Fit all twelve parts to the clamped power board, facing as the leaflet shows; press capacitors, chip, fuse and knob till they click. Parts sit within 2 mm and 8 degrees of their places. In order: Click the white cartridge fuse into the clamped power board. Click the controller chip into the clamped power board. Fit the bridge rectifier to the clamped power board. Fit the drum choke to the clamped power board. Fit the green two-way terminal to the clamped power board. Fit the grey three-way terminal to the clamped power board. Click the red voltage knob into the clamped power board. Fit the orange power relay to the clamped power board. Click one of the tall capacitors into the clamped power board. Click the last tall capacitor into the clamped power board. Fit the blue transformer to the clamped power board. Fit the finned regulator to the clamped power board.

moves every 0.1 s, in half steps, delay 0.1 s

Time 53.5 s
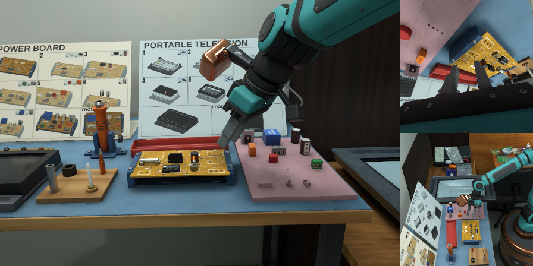C519 R514555392461587531436499423032

R644502502501582499500
R644506502501582499500
R640510500501580499500
R629516500503574497500
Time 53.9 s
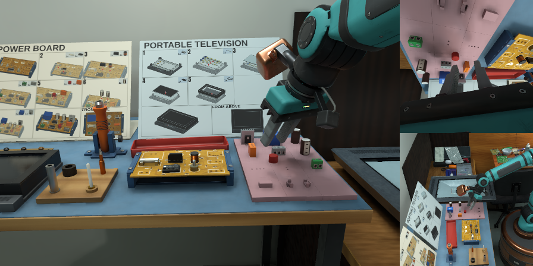C519 R538556392479587545408498460032

R615520500501566496500
R589528501500552497500
R566530501500538497500
R538524498500522497500
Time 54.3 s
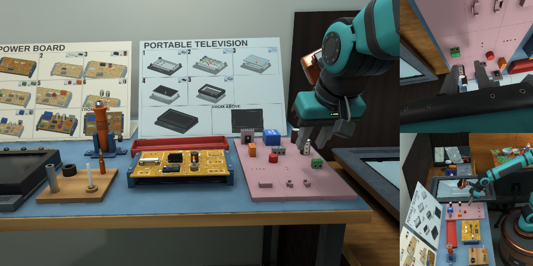C519 R556560392496587550400499495032

hold
R507502499
hold
hold
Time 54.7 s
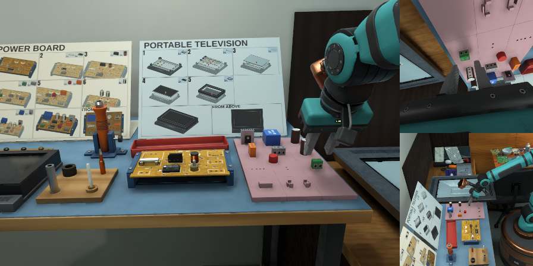C519 R559562392501587550400500502032

hold
R499512499
R499524499
R499530499
R500526497
